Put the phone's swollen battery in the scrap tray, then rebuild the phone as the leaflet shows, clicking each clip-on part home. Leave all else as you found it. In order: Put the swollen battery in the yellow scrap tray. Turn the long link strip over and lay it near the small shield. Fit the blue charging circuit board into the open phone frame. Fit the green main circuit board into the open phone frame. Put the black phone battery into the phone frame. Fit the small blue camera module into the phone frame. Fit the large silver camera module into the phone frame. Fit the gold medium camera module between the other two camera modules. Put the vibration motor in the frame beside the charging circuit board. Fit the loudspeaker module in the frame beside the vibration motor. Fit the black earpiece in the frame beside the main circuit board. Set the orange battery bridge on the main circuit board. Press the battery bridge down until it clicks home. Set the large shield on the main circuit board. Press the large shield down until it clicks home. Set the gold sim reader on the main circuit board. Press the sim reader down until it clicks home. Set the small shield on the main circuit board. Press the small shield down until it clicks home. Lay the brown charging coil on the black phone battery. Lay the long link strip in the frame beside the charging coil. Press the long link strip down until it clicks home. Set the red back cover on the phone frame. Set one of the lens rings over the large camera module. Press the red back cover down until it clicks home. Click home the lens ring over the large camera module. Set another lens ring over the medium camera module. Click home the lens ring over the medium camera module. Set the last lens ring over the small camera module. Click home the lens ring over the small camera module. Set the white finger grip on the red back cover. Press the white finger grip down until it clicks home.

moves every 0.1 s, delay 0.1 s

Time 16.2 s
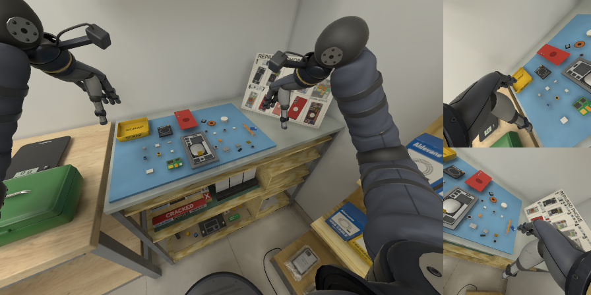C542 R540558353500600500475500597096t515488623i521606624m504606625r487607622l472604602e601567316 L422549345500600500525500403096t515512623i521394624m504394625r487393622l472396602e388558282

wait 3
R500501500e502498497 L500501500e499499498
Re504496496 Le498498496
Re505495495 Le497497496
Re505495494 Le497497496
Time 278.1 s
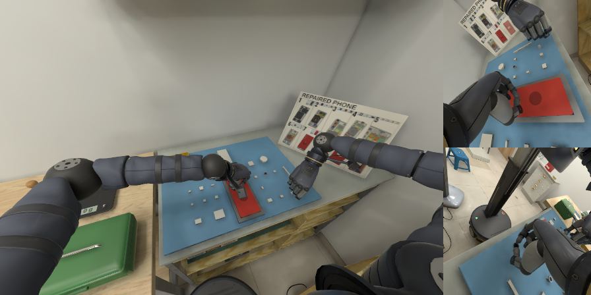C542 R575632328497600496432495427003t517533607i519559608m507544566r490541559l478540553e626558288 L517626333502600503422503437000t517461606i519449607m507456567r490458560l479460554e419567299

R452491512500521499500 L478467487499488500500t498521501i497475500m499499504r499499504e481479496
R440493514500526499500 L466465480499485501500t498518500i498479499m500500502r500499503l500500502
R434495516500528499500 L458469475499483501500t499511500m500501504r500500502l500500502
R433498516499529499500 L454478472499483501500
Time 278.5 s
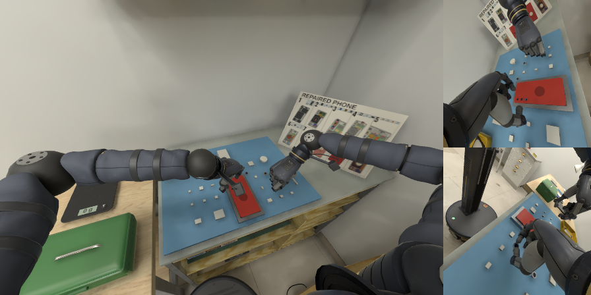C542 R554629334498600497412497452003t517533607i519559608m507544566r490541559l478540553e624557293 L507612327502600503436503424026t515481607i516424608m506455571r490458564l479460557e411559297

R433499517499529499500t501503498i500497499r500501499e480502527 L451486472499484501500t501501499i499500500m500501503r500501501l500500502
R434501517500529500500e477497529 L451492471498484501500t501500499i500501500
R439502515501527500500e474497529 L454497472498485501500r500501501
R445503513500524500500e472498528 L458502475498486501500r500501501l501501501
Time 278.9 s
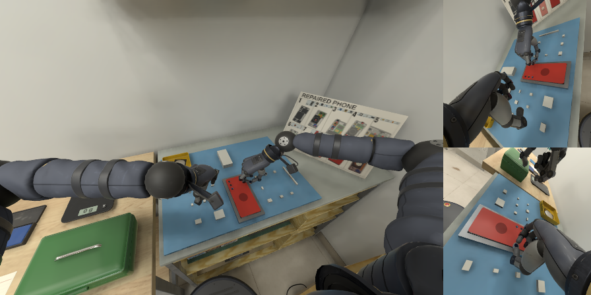C542 R526629341499600496400498493003t518533606i518559608m507544566r490542559l478540553e615558305 L486606314501600502456502410028t516483607i516423607m506456574r490459565l478460559e395556288

R457504510500519500500e475497523 L468505481499489501500
R469505508501514500500e480497517 L477507486499492501500
R482505505501509501500e486497511 L487506491499495501500
R491504503500505501500e494499505 L494505496
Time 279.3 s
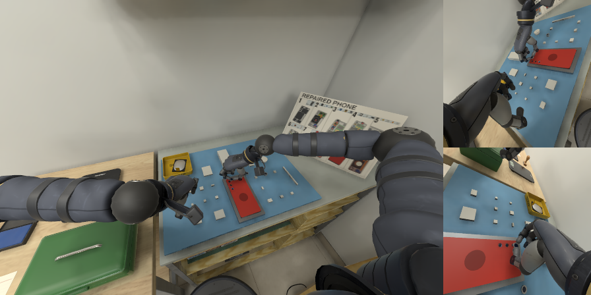C542 R509631345498600496402499518003t518533606i518559608m507544566r490542559l478540553e604557315 L474608307500600501470501405028t516483607i516423607m506457574r490460566l479461560e385557279

L498503498499499500500
hold
R500500499501500500500
hold
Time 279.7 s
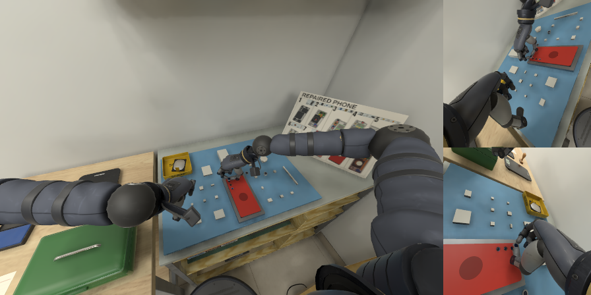C542 R508631345497600496402498521003t518533606i518559608m507544566r490542559l478540553e602556317 L473609306500600500472500404028t516483607i516423607m506457574r490460566l479461560e384557277

R500500500
hold
R501504500500499500500
R501507500
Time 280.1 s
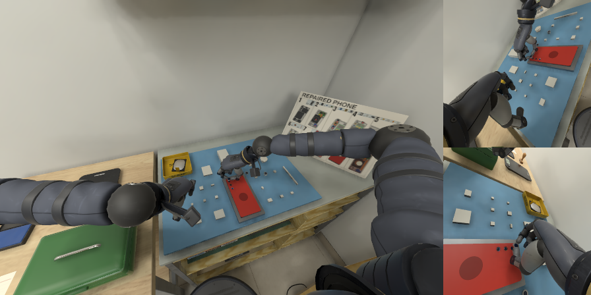C542 R508631345497600497402498521003t518533606i518559608m507544566r490542559l478540553e602556316 L473609306500600500472500404028t516483607i516423607m506457574r490460566l479461560e384557278

R501508500
R500506501
R500504500
R500502500t500502499
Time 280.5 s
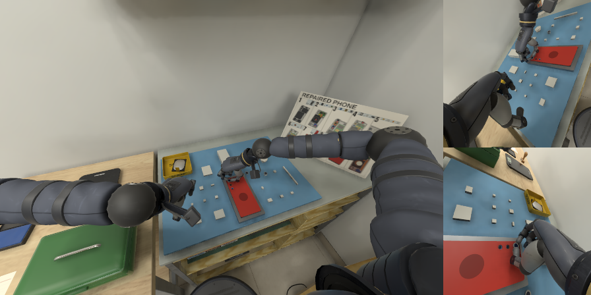C542 R508635345497600496402498520003t518533606i518559608m507544566r490542559l478540553e602557317 L473609306500600500472500404028t516483607i516423607m506457574r490460566l479461560e384557278

Rt500501500i500499500
Rt500499500i500501500
Rt500498500i500503500
Rt500497500
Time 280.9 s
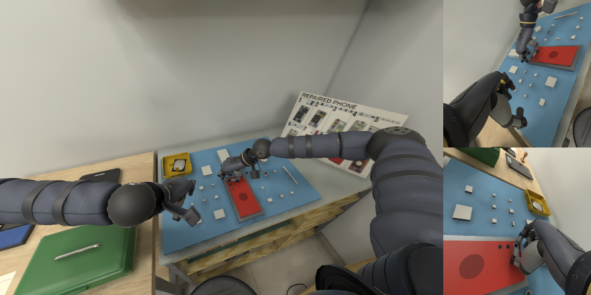C542 R508635346497600496402498520004t518533606i518559608m507544566r490542559l478540553e602558317 L473609306500600500472500404028t516483607i516423607m506457574r490460566l479461560e384557278

R500501500t500499500i499503500m500500501r500500501l500500501
R500500500m500500504r500500502l500499502
R500497500i500501500m500500506r500501503l501498503
R500495500501500500500t500504500i501495500m500500507r500498507l501499506
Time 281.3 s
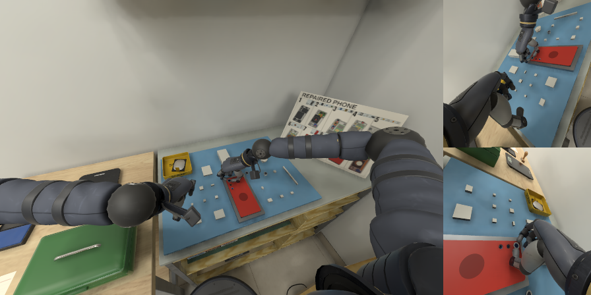C542 R508635345497600496402498520007t518531606i518563608m507543569r490542560l478540555e601558317 L473609306500600500472500404028t516483607i516423607m506457574r490460566l479461560e384557278

R500495499503500500500t500505500
R500497499504500500500i501494500
R500498500i501494500r500500501
R500499500i501495500
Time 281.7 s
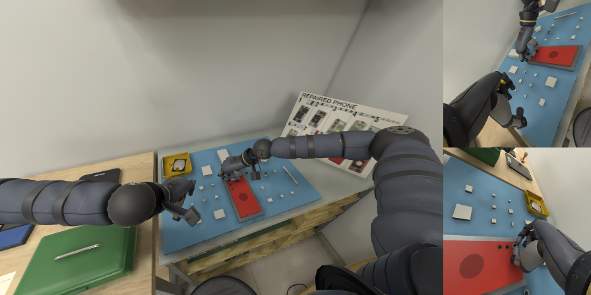C542 R508633345497600500402498520000t518535606i519558608m507543574r490540566l479539560e602557316 L473609306500600500472500404028t516483607i516423607m506457574r490460566l479461560e384557278

R500500500t500501500i500495499
R500502500t500502500
R500503500t500503500
R500503500t500504500i500499500
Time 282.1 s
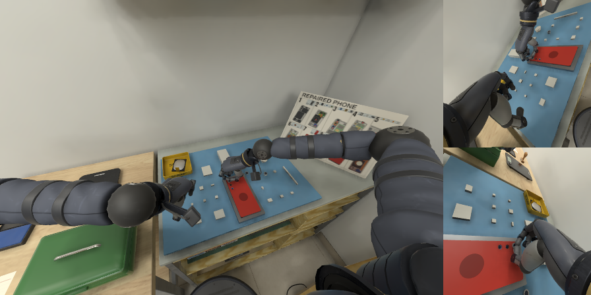C542 R508634345497600500402497520000t518537607i519552608m507543574r490540566l479539560e602557316 L473609306500600500472500404028t516483607i516423607m506457574r490460566l479461560e384557278

R500505500t500505500
R500508500
R500512499t500502499i500498499m500500499r500500499l500500499
R500514499i500497499m500500497r500500497l500500497
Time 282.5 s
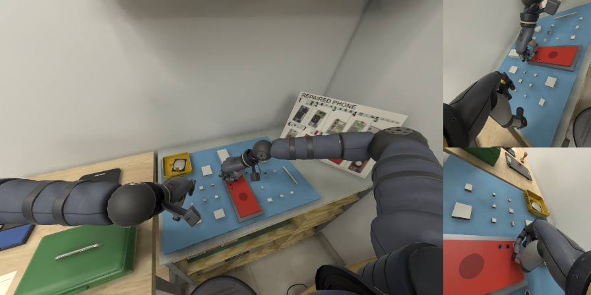C542 R508634346497600501402497520000t518540606i519552607m507543574r490540566l479539560e602558317 L473609306500600500472500404028t516483607i516423607m506457574r490460566l479461560e384557278

R500515500t500502499
Ri500498500m500500497r500500497l501500497
R502509499m500500497r500500497l501501497
R502504499l501500498
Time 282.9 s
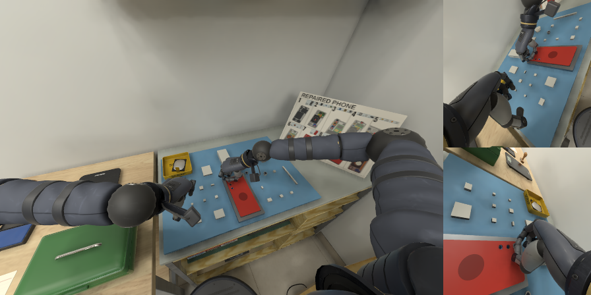C542 R507635347496600501402496520000t517539604i520550605m507544571r490540563l479539557e602558317 L473609306500600500472500404028t516483607i516423607m506457574r490460566l479461560e384558278

R501498499t501501501i500501501m500500499r500500499l501500500
R501492500t500497501i499506502m499500502r500500502l500500502
R501486501t500494501i499509501l500500504
R501483502i499508501e502491499
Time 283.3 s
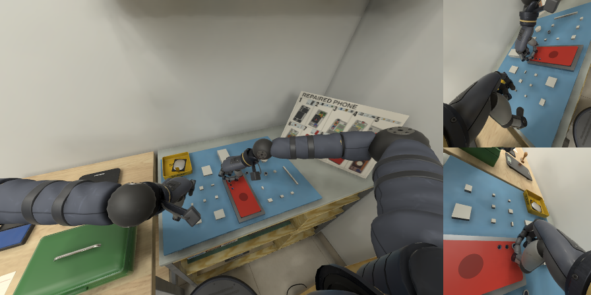C542 R508634345497600500402497520000t518539606i519552607m507544570r490540562l479539556e602557316 L473609306500600500472500404028t516483607i516423607m506457574r490460566l479461560e384557277

R501484505m500500502r500500502e502491499
R501486507m500500502r500500502l500500501e502493499
R501491505m500500502
R500495503m500500502r500500501
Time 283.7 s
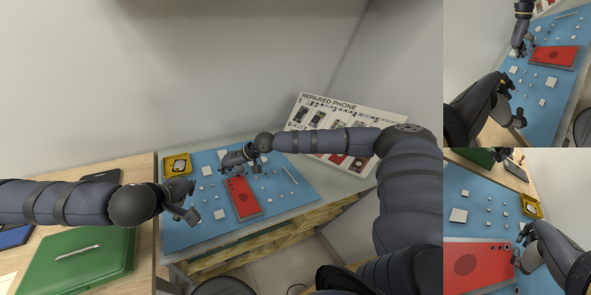C542 R508628348497600500402497520003t517534606i518560608m506544573r490540565l479539559e603555316 L473609306500600500472500404028t516483607i516423607m506457574r490460566l479461560e384558278

hold
R500499500
hold
hold
R513497507t500497500i499503500
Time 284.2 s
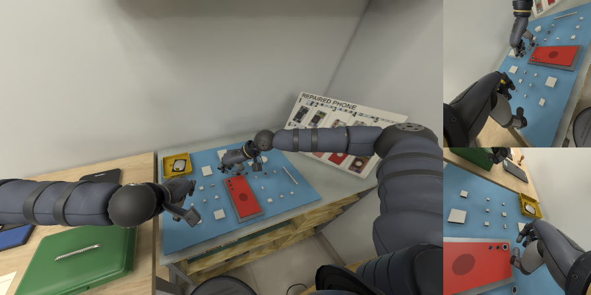C542 R509626348497600500402497520003t517533606i518561608m506543574r491540566l479539559e603554316 L473609306500600500472500404028t516483607i516423607m506457574r490460566l479461560e384558278

R527495515500500501500
R539501521
R542510523500500501500
R534517518
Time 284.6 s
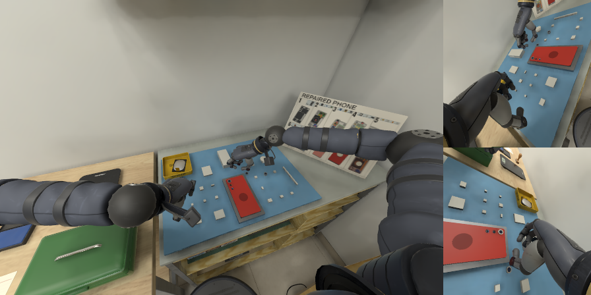C542 R518625354496600501402496520007t517531606i518563608m506544574r491540566l479539559e609556311 L473609306500600500472500404028t516483607i516423607m506457574r490460566l479461560e384558278

R521519511
R510515506
R504508503e499500501
R501503500
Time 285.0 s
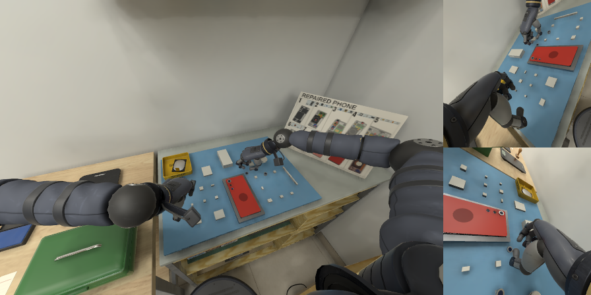C542 R529633360496600500402496520008t517531606i518563608m506544574r491540566l479539559e611560308 L473609306500600500472500404028t516483607i516423607m506457574r490460566l479461560e384558277

R500501500
hold
hold
R500506500
R500512500500500501500
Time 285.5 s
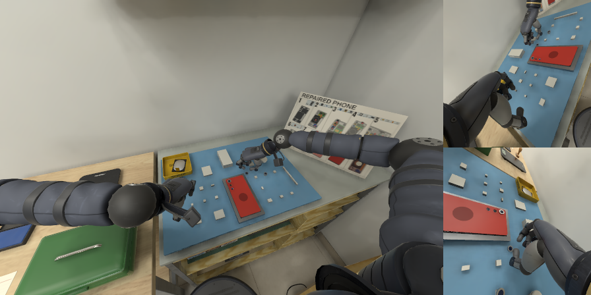C542 R529633360496600500402496520008t517531606i518563608m506544574r491540566l479539559e611559309 L473609306500600500472500404028t516483607i516423607m506457574r490460566l479461560e384558278

R500515500
R500514500
R500510500
R500507500
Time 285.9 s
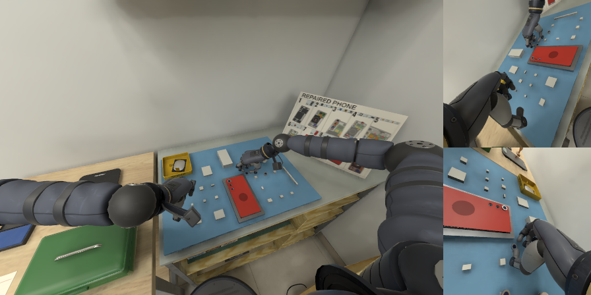C542 R529639360495600500402495520008t517531606i518563608m506544574r491540566l479539559e610562309 L473609306500600500472500404028t516483607i516423607m506457574r490460566l479461560e384558278

hold
hold
R500500500t500504500i500495500
Rt501505500i501495500
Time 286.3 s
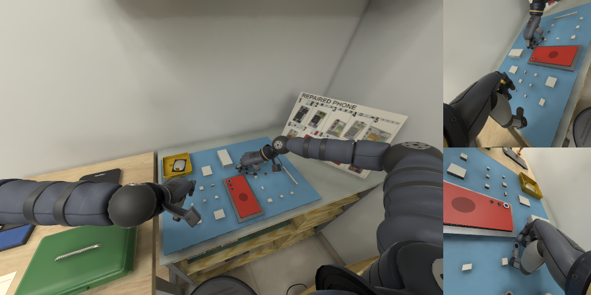C542 R529641360495600500402495520008t517531606i518563608m506544574r491540566l479539559e610563309 L473609306500600500472500404028t516483607i516423607m506457574r490460566l479461560e384558278

Rt500504500i501494500
Rt500499500i500499499
Rt500500499i500497498m500500499l500500499
Rt501501498m500500497r500500497l500500497
